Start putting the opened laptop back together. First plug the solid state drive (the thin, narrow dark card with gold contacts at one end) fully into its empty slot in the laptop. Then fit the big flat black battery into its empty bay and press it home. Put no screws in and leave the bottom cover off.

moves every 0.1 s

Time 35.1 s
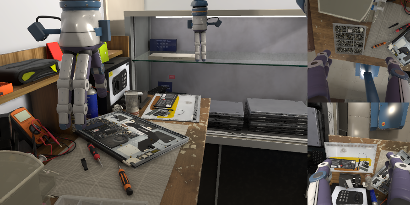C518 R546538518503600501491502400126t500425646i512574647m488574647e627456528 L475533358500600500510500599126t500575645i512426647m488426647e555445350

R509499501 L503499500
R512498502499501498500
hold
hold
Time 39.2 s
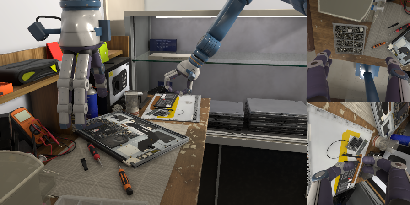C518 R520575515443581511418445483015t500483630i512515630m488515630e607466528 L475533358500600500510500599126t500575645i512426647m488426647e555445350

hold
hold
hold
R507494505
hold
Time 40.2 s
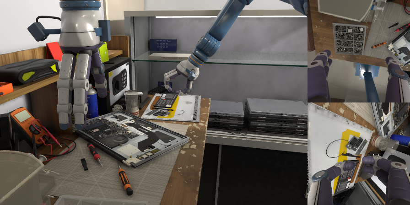C518 R519575515443581511419445481015t500483630i512515630m488515630e608466528 L475533358500600500510500599126t500575645i512426647m488426647e555445350

R491498514509481499500
R485500516513473498500
R481502516518465496500
R478503514521456494500
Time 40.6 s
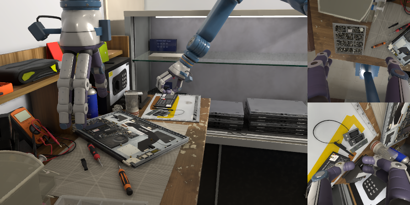C518 R510578521443582503435458437015t500483630i512515630m488515630e599464523 L475533358500600500510500599126t500575645i512426647m488426647e555445350

R479504510522449491500
R481507506522446487500
R485509503524444484500
R488509496522443484500
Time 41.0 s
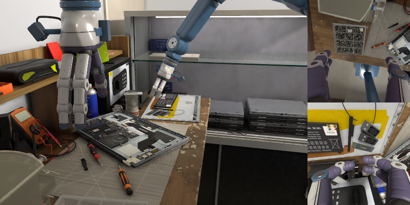C518 R501583522462592493497491400015t500483630i512515630m488515630e581466512 L474533358500600500510500599126t500575645i512426647m488426647e555445350

R492509492519445484500
R496508490516449484500 L503499499
R499507490513456484500
R501504491510463485500
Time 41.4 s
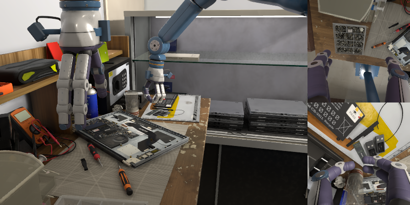C518 R499587518490599496563503422015t500483630i512515630m488515630e567473498 L474533358500600500510500599126t500575645i512426647m488426647e555445350

R502502492507472488500
R503500494505481492500
R504499497503490496500
hold
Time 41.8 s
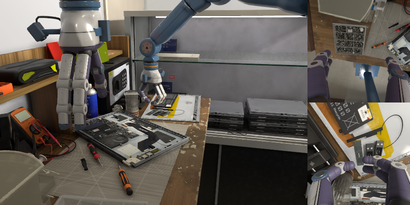C518 R499588516500600500580500440015t500483630i512515630m488515630e562477492 L474533358500600500510500599126t500575645i512426647m488426647e555445350

hold
hold
hold
R504499501
R504499500
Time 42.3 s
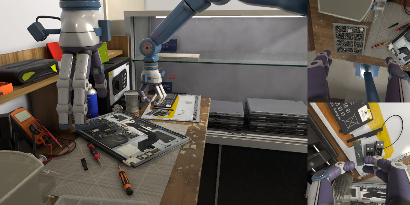C518 R499588516500600500580500440015t500483630i512515630m488515630e562477492 L474533358500600500510500599126t500575645i512426647m488426647e555445350

hold
hold
hold
R502508501
R500516501500501500500
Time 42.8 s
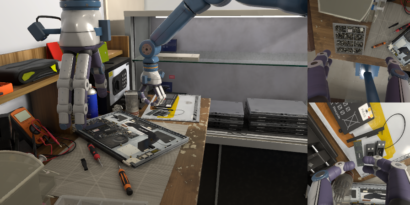C518 R498590516500600500580500440015t500483630i512515630m488515630e561479492 L475533358500600500510500599126t500575645i512426647m488426647e555445350

R500519501
R501516500
R504512499
R506507499
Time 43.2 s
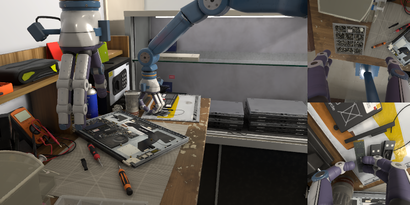C518 R497597516501600500580499439015t500483630i512515630m488515630e560487490 L474533358500600500510500599126t500575645i512426647m488426647e555445350

hold
R506500500i500500501
hold
Rm500500501
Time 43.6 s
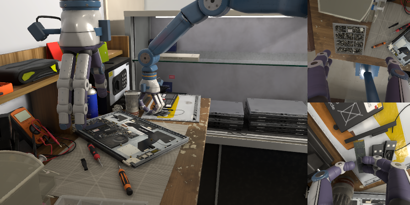C518 R497597516500600500580500439015t500483630i512515630m488515630e560488490 L475533358500600500510500599126t500575645i512426647m488426647e555445350

hold
Ri500501501
hold
R507498500
R507497499
R509497498t500499500i500502500m500501500
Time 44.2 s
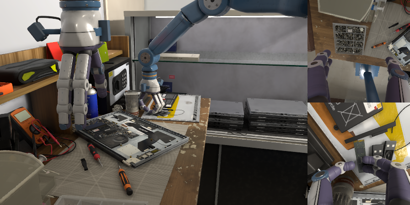C518 R497597516500600500580500439015t500483630i512515631m488515631e560487491 L475533358500600500510500599126t500575645i512426647m488426647e555445350

R511498496t500492500i500508500m500508500
R512498496
R510498497
R507498499
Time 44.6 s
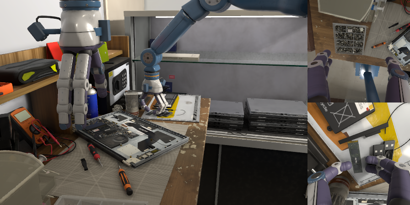C518 R500597514500600500580499439029t500476630i512522631m488522631e560484491 L475533358500600500510500599126t500575645i512426647m488426647e555445350

R504498501
R501499502
R501500503
R501501502
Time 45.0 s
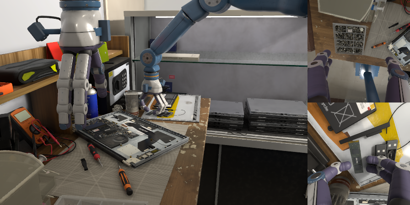C518 R499597515500600500580499439031t500475630i512523631m488523631e560485491 L475533358500600500510500599126t500575645i512426647m488426647e555445350

hold
hold
hold
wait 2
Rt500507500i500495500m500495500
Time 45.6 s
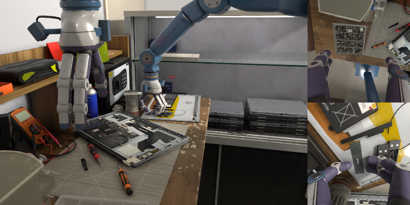C518 R499598515500600500580500439030t500476629i512523631m488523631e560486491 L475533358500600500510500599126t500575645i512426647m488426647e555445350

hold
Ri500495500m500495500
Ri500495500m500495500
R504499501t500501500i500495500m500495500
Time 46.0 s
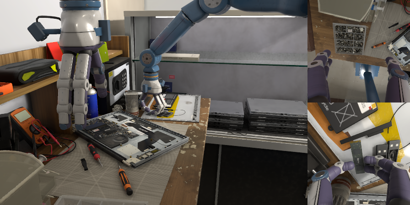C518 R499598515500600499580499439019t500482629i512518631m488518631e560486491 L475533358500600500510500599126t500575645i512426647m488426647e555445350

Rt500497500i500495500m500495500
Ri500495500m500495500
Ri500495500m500501500
Ri500495500m500502500
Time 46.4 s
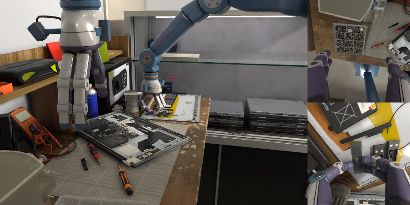C518 R499598515501600499580499439016t500479630i512513631m488513631e560486491 L475533358500600500510500599126t500575645i512426647m488426647e555445350

Ri500498500
Rt500504499i500499499m500497499
Rt500506498i500498499m500495499
hold
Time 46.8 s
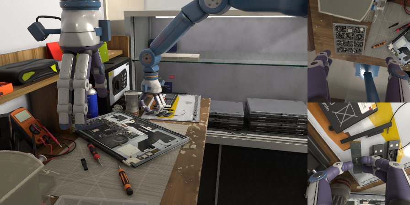C518 R499598515501600499580499439016t500480630i512513631m488513630e560486491 L475533358500600500510500599126t500575645i512426647m488426647e555445350

Ri500497498
Rm500497499
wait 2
R505496500
R505493500
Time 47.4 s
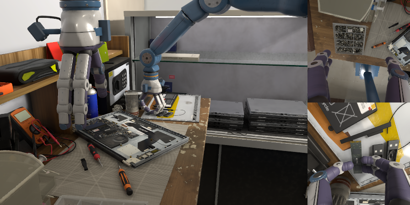C518 R499597515501600499580499439016t500480630i512513631m488513631e560485491 L475533358500600500510500599126t500575645i512426647m488426647e555445350

R504489501
R504487500
R504483499
R505479498
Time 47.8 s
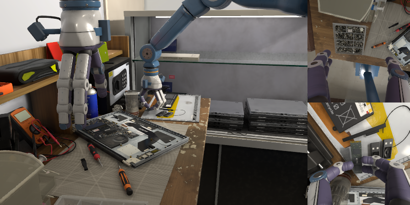C518 R499592514500600500580500439016t500480630i512513631m488513631e561481491 L475533358500600500510500599126t500575645i512426647m488426647e555445350

R508477497
R511477495501501500500
R518480488
R522484479500502500500
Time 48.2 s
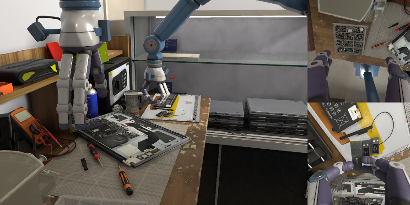C518 R503584510500600500579500439016t500480630i512513631m488513631e564470492 L474533358501600500510500599126t500575645i512426647m488426647e555445350

R517490465500502500500
R508495454500502500500
R500499448500502500500
R495501446500502500500
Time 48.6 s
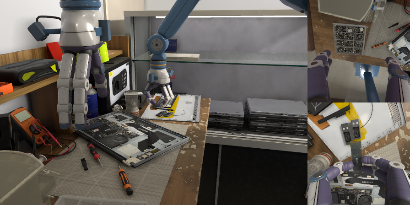C518 R505582491499600500577501437016t500480630i512513631m488513631e563462483 L475533358500600500510500599126t500575645i512426647m488426647e555445350

R493501446500503499500
R491501447500503500500
R490501446499503500500
R489501445499503500500
